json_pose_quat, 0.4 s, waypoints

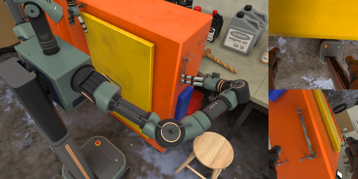R 482 -460 1181, 29 86 -42, -87 42 25, 126, tips 0 -75 146, 12 74 147, -12 74 147. L 411 360 1187, 0 0 -100, 0 -100 0, 126, tips 0 75 145, 12 -74 147, -12 -74 147. Camera -198 -701 1844, 48 46 -74, 66 -75 -4
{"right": {"position": [0.482, -0.460, 1.181], "rotation": [0.389, -0.391, 0.747, 0.371], "gripper": 0.126, "thumb": [0.000, -0.075, 0.146], "index": [0.012, 0.074, 0.147], "middle": [-0.012, 0.074, 0.147]}, "left": {"position": [0.411, 0.360, 1.187], "rotation": [0.000, -1.000, 0.000, 0.001], "gripper": 0.126, "thumb": [0.000, 0.075, 0.145], "index": [0.012, -0.074, 0.147], "middle": [-0.012, -0.074, 0.147]}}

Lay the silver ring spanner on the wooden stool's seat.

{"right": {"position": [0.488, -0.455, 1.166], "rotation": [0.409, -0.400, 0.726, 0.382]}, "left": {"position": [0.411, 0.361, 1.186], "rotation": [0.000, -1.000, 0.000, 0.000]}}
